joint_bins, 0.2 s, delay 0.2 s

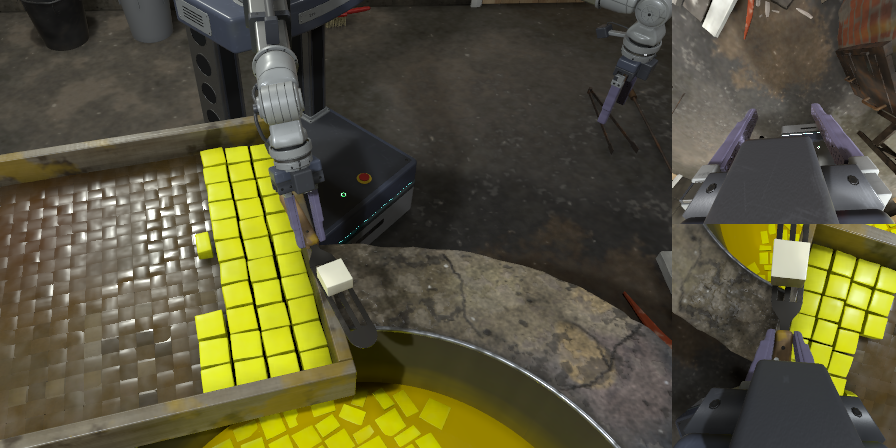R joints 39 78 78 8 -66 -18, 578 -559 137, 40 -16 -90, -39 -92 -1, 27. L joints 0 157 186 0 -90 0, 793 170 115, 0 0 -100, 0 -100 0, 80. Torso joints 536. Camera 1062 -1025 943, -44 49 -75, 74 68 1

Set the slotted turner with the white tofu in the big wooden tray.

144 126 126 132 126 118 1 128 128 128 128 128 128 255 128
